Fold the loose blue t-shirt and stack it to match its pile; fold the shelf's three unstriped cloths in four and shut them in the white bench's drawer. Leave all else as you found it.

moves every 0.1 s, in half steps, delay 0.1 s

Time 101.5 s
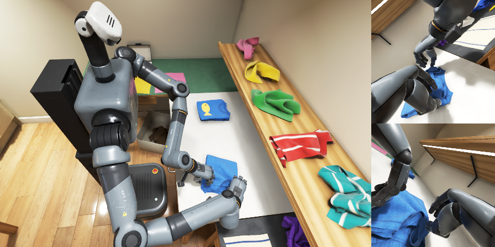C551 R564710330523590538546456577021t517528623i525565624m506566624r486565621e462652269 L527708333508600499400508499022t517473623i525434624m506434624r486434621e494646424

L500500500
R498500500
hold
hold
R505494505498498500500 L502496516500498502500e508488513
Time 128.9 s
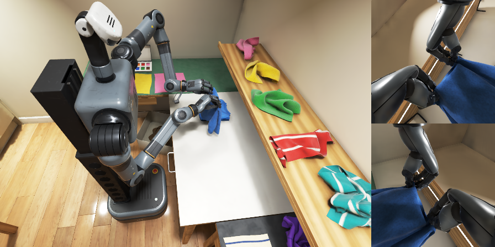C551 R543664421584550520532424556000t513543622i524549624m506554626r487547621e443691334 L537664446584550521446576536001t519460623i525441626m506443626r487452621e458596504

hold
hold
hold
R505500511500500498500e507498505 L505500509500500498500
R509502521499500494500e517498508 L509500521501502494500e485508510
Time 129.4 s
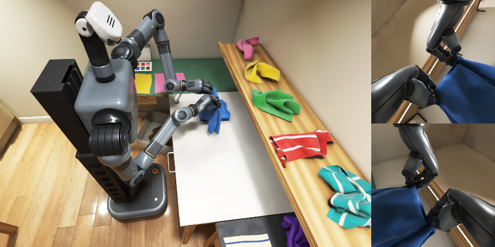C551 R543664421584550520532423556000t513543622i524549624m506554626r487547621e444691335 L537664447584550521446576536001t519460623i525441626m506443626r487452621e458596504

R513502528499502492500e528498505 L515502528503502492500e474514515
R514502532501502492500e538496503 L516502532503502492500e474516513
R516502534501500492500e546494500 L518502534503504492500e478514511
R518504533499500492500e553492499 L520504535503504492500e481514510
R520504535499502490500e559488499 L524504535505504491500e485514508
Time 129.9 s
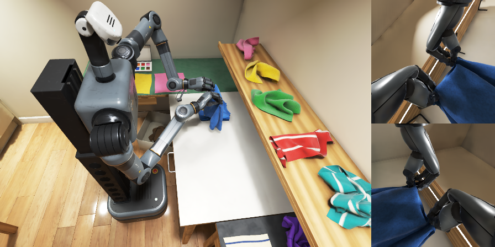C551 R547664430588544519527422556000t513543622i524549624m506554626r487547621e455690336 L542664455588543520453579539001t519460623i525441626m506443626r487452621e452600508

R522502537500502488500e564484500 L526504537505504491500e489514507
R526502537500500488500e568480501 L528504538503504490500e493516505
R528504538500500488500e570474503 L529504538503504490500e498518504
R530506536500502488500e567470508 L532504536505504489500e504518502
R532504532500502488500e557472515 L532504534505504489500e508520501
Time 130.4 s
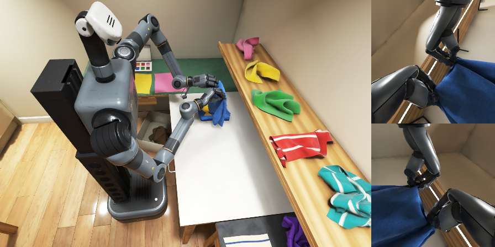C551 R554665440593534517519419556000t513543622i524549624m506554626r487547621e474683337 L549665465592534518461581544001t519460623i525441626m506443626r487452621e451605509

R532504530500502488500 L534504533505504489500e510524499
R532506530499500490500 L536506531505504489500e519520496
R535506529499500492500 L537506529505504491500
R537504527499500494500 L539504525505502493500
R537504523499502494500 L541504523502502496500
